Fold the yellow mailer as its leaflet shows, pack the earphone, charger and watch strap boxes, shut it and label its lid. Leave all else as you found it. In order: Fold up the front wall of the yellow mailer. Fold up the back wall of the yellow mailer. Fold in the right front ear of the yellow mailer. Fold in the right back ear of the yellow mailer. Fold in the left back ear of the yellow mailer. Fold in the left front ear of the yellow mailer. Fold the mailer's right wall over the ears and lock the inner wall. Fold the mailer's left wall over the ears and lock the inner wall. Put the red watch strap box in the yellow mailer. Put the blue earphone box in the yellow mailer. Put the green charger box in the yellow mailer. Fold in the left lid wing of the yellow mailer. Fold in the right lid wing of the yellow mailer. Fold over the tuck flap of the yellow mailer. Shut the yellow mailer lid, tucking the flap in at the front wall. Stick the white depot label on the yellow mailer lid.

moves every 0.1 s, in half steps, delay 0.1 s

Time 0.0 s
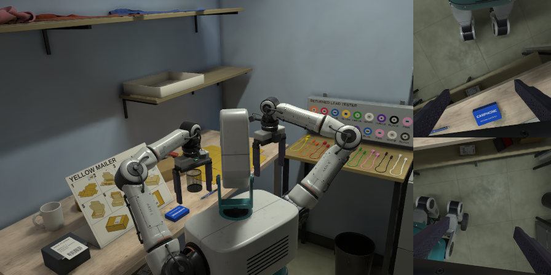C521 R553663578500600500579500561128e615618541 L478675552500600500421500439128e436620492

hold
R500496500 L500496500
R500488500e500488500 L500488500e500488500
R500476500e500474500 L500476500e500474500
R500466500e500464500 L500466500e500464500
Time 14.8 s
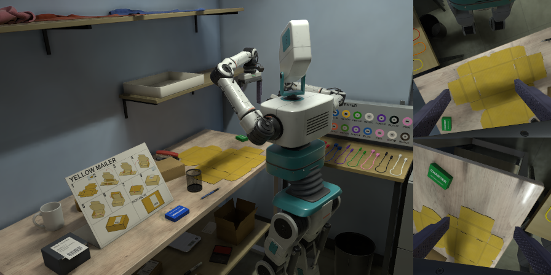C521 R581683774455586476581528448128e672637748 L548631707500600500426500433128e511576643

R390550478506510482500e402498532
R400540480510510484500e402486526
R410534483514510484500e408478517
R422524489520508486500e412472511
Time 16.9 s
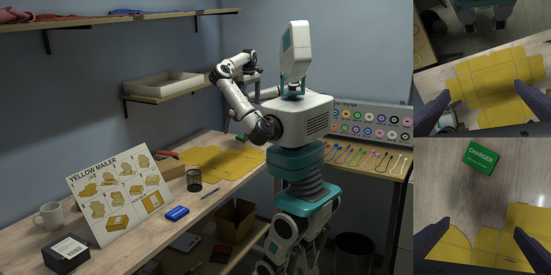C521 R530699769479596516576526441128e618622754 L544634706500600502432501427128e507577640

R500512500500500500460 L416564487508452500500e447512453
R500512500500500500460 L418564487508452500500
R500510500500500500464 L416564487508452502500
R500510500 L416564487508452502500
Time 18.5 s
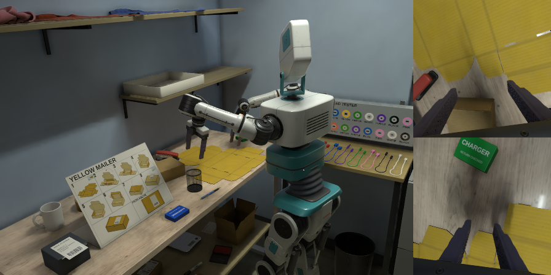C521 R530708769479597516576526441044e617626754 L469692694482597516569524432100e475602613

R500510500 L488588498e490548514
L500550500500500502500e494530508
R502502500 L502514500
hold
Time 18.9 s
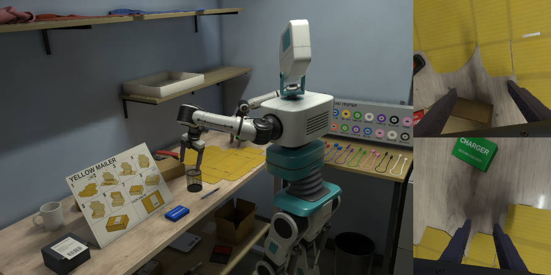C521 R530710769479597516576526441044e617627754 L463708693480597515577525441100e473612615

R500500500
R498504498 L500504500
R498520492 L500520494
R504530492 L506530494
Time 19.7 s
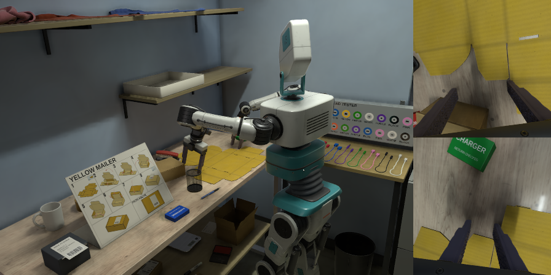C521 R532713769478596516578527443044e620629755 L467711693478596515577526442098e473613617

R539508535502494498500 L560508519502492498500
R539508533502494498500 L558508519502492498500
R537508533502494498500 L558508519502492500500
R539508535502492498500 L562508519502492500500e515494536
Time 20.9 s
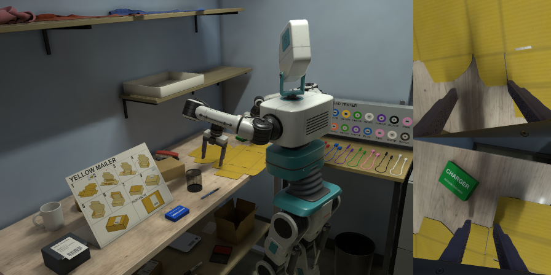C521 R551707774469595507582531452044e645628756 L496707703484597517584522451100e478610630

R544484403478486528500 L562496527510502482500e504508512
R544482403478486528500 L564496527510502482500e506504514
R546482405480486528500 L566496527510502482500
R546480405480486528500 L564496527510502482500
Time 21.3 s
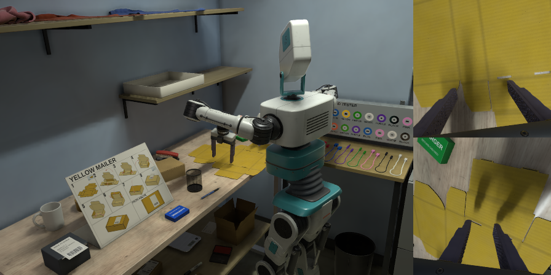C521 R563703750447584488579543456044e674631747 L513706710499597525586514451100e479613633

R546478403478484528500 L564496527510502482500
R546482403478484528500 L566496527510502482500
R545506407484490518500 L568492527510502482500
R543534415492496508500 L564496525510502484500
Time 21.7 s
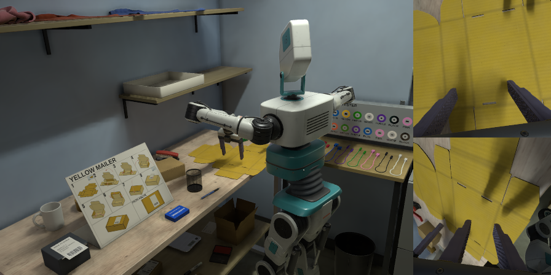C521 R572699732434570472574552457044e687631738 L526705715511595531587506450100e480616635

R537564435 L550516521508502486500
R529572460 L534528515506502490500
R516544482500500498500 L516520508
R506512496
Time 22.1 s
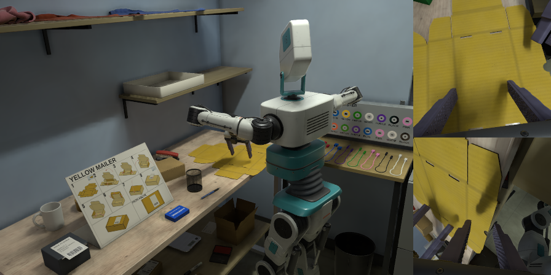C521 R580711718432566469572554456044e692631734 L537707720521591536586500449100e481621639

hold
hold
hold
R490506500 L498518498
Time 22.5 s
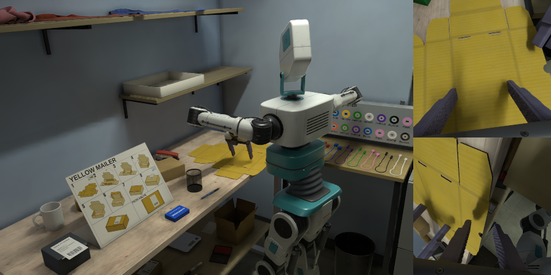C521 R580712717432567469573553456044e692631734 L538708720521591536586500449100e481622639

R480512498 L498534494e500514502
R474514504 L498544492e500518502
R476508512 L498544492e500520502
R488484508
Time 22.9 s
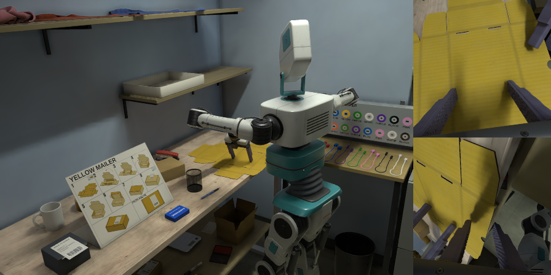C521 R576714718433567469573553457044e688633737 L538713719522590537586500449100e481624639

R498464504500500500500 L498534492496500502500
R496456506
R488452508
R478450514
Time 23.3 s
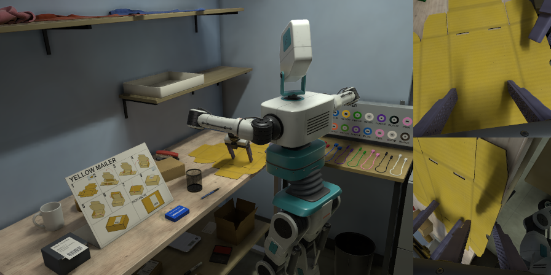C521 R575706718433567469573553457045e689632736 L538713719522590538586500449100e481624638

R470456518
R474494518
R482530512
R490530506
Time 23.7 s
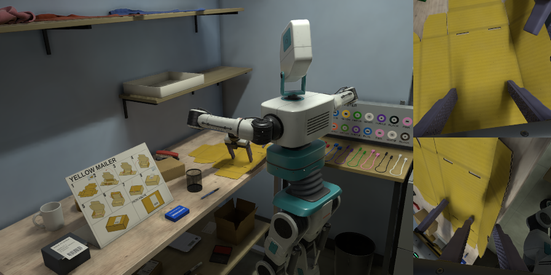C521 R571704720433567468574552457045e686632738 L538713719522590538586500449100e481624638

hold
hold
hold
R494502506500500500460
R494502506500500500460
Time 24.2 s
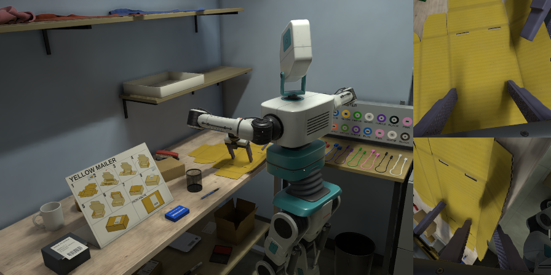C521 R571705720433567468573553457045e686633739 L538713719522590538586500449100e481624638

R494500506502502502460
hold
R494500506500500502460
R492500508500500502480
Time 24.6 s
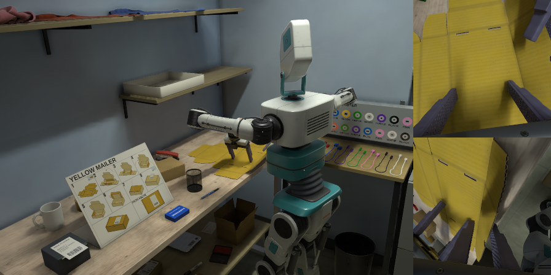C521 R571705720433567469573553457020e686633739 L538713719522590538586500449100e481624638

R496504506
R498506504
hold
hold
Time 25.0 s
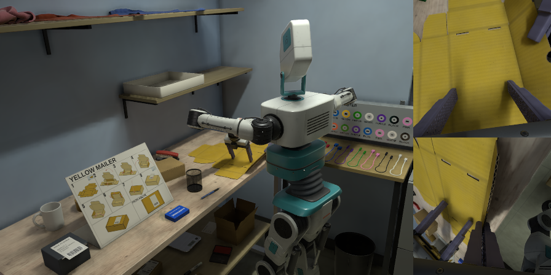C521 R571705721432566469573554457003e686633739 L538713719522590538586500449100e481624638

R498508504500502496500 L482500478500496476500
L465464467503490448500
R500498506494502498500 L453436463507486438500
R506484504488502502500 L458416471511486438500
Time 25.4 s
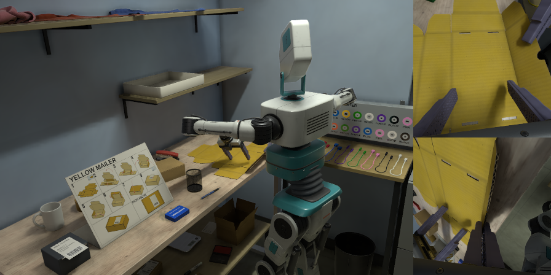C521 R570705721432566469572554457003e686633739 L533707715542581541586479453100e475628626

R506478506486500506500 L462412473511486434500
R504478506486500506500 L457414469511486434500
R502474506484502506500 L441434455509490454500
R504474506484502508500 L429454441506496478500
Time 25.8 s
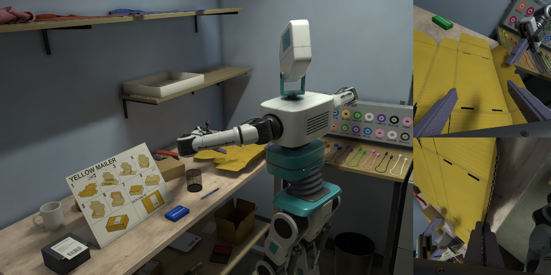C521 R571699723429560463570553452003e688632737 L523689707568551553573445459100e471641601

L425462433502500494500
R500500500498500500500 L423470431500502502500
L427502439
L439540451
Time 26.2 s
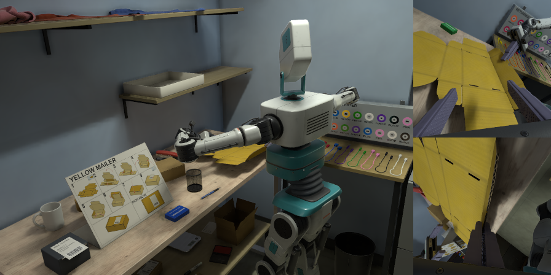C521 R571697723427556461568553450003e689631736 L506682693570547554571443458100e472640584

L466580475e504518498
R500502500 L488598496
L500566504
L502522500
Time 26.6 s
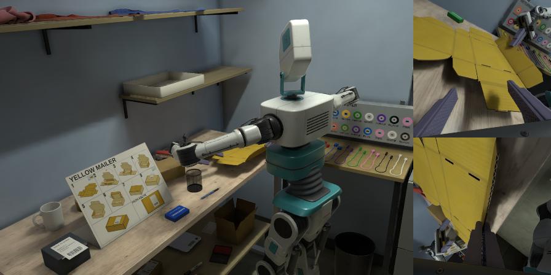C521 R571697723427556461568553450003e689631736 L499699688570547554570442458100e473644583

L500502500
hold
L502502504
L516502524
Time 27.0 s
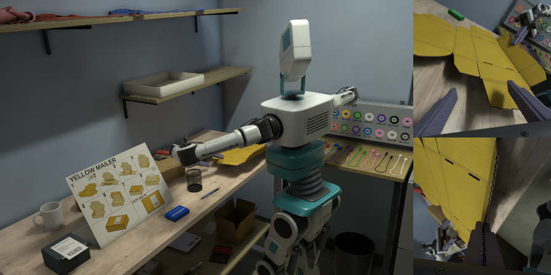C521 R571697723427556461568553450003e689631736 L499700688570547554571443458100e473645584

L531504546
L537506557
L537508557
L537506555
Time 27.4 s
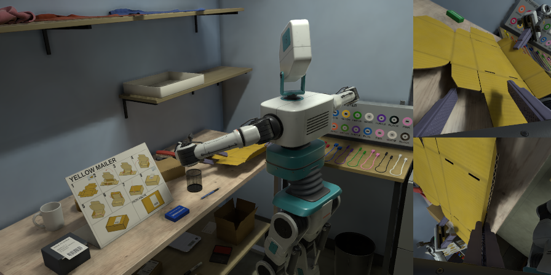C521 R571697723427556461568553450003e689631736 L507701700570547553570443458100e472648593

L537506557
R502498500498500504500 L537514563
R502498498 L539514563
R494506498494498484500 L531484532e498490526
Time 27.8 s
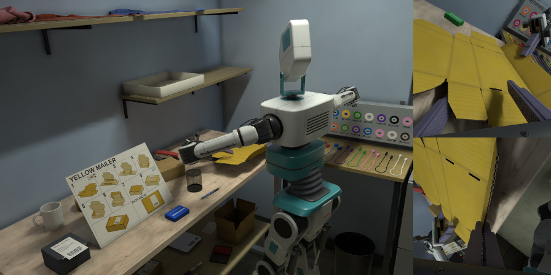C521 R572697723426555461567555450003e689631736 L515703712570547553570443458100e473651602

R484514500489496462500 L518450496
R476516504487496452500 L516436482
R478518506489498450500 L518440484
R478518508489498446500 L522442488
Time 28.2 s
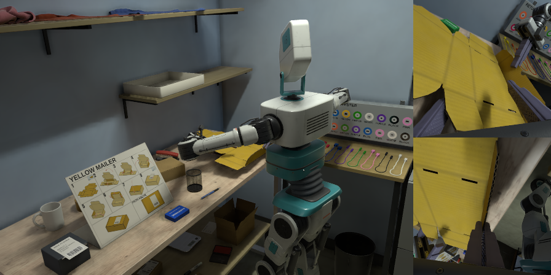C521 R568700723449571452582525449003e675634746 L519692712570547554571443458100e471645602

R478520506489498444500e387498552 L522442488
R486514500491498462500 L522444486
R500506498498498490500 L522444486
R506502496502498504500 L518460490
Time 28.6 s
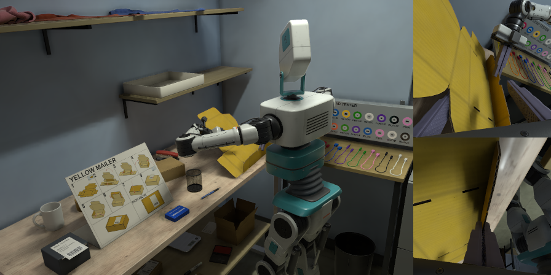C521 R565702724468579448586501448003e660634753 L524679709570547554571443459100e470639598

hold
L500498500
R500502500
L502500500500500500460
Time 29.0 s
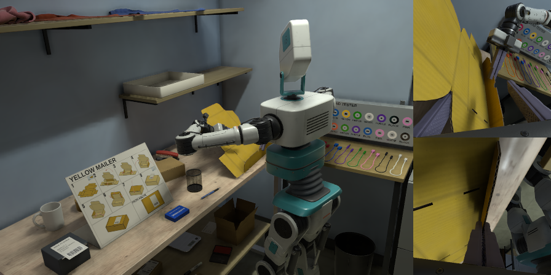C521 R565702724467579448586502449003e661634752 L525677708570547554571443458100e470638598

L502500500500500500460
L500500500500500500460
hold
L500500500500500500460
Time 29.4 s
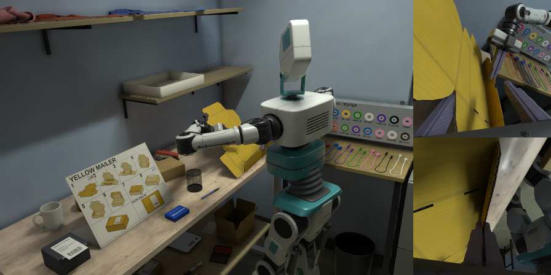C521 R566702724467579448586502449003e661634752 L525677708570547554571443459077e470638597

L502500500500500500460
L502500500500500500460
L502502500500502500460
L500502500500502500460
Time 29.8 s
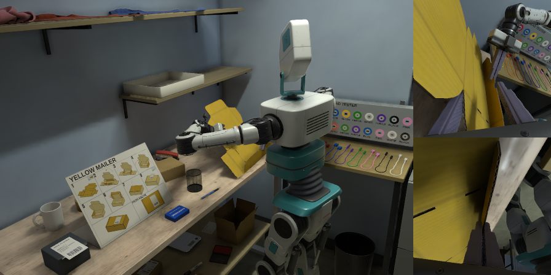C521 R566702724468579448586502449003e661634753 L525677708570547554571443459061e470638597

hold
hold
hold
L502500500500500500460
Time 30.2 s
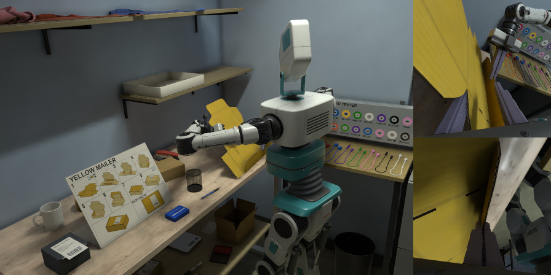C521 R566702724468579448586502450003e661634753 L525677708570547554570443458038e470638598

L502500500500500500473
hold
L506498500
hold
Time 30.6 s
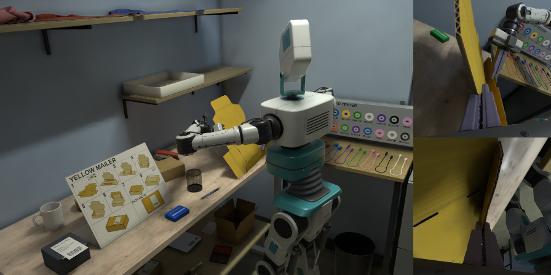C521 R566702724468579448587503450003e661634752 L525677708569548554571443459003e470638597

hold
hold
R500500500500500500500
hold
